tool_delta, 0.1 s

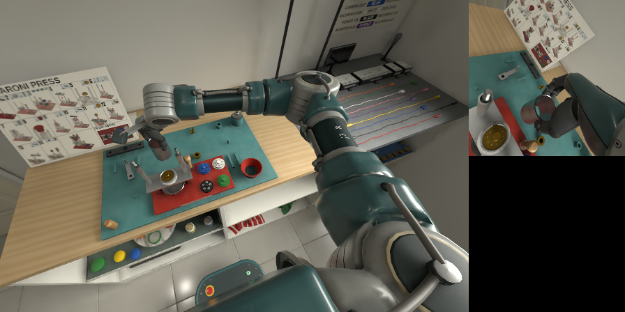R -245 451 361, -1 100 1, -77 -1 63, 47, tips 15 15 124, 24 76 125, 6 77 125, -10 43 56, -22 41 51. Base. Camera 642, 0 83 56, 100 0 0

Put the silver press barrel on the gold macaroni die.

R527459483501500500486t501523495i499488498m500488497r500500500l501499501
